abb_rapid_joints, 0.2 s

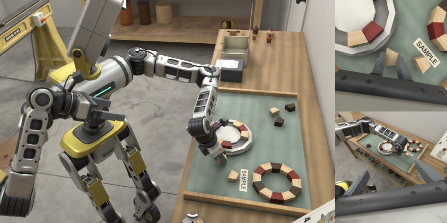R joints 70 42 -14 137 -77 89 10, 302 -84 363, 33 79 -53, 95 -26 19, 110. L joints 77 34 -85 96 -122 104 124, 494 210 48, 19 40 -90, 90 -43 0, 27. Torso joints 426. Base. Camera 945 -462 925, -57 53 -63, 72 69 -7
T_ROB_R: MoveAbsJ [70.4,42.2,-14.5,136.5,-77.1,88.7,10.1], vmax, fine, tool0;
T_ROB_R: g_MoveTo 110.0;
T_ROB_L: MoveAbsJ [77.3,34.0,-85.0,96.4,-122.1,104.3,124.1], vmax, fine, tool0;
T_ROB_L: g_MoveTo 26.8;
Set_torso [425.6];
Set_base [0.0,0.0,0.0];

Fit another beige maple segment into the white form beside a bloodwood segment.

T_ROB_R: MoveAbsJ [70.3,42.2,-14.4,136.6,-77.1,88.7,10.1], vmax, fine, tool0;
T_ROB_L: MoveAbsJ [82.7,35.2,-87.5,98.0,-117.3,104.8,124.8], vmax, fine, tool0;
T_ROB_L: g_MoveTo 17.0;
